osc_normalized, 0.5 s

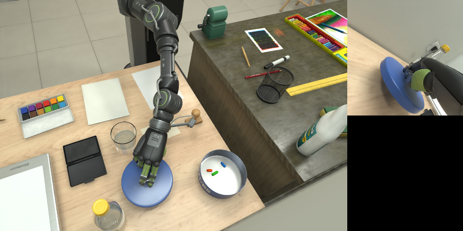R 726 -312 56, 24 -30 -92, 73 -58 38, 2, tips 26 74 95, 29 91 112, 6 93 114, -12 47 55, -25 46 51. Camera 941 -386 688, -49 29 -82, 41 91 8

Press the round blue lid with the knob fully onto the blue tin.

[0.001, -0.001, 0.097, 0.000, 0.000, 0.000, 1.00, 0.000, 0.000, 0.000, 0.000, 0.000, 0.000, 0.006, 0.005, 0.000, 0.000, 0.000, 0.000, 0.000, 0.000, 0.000]
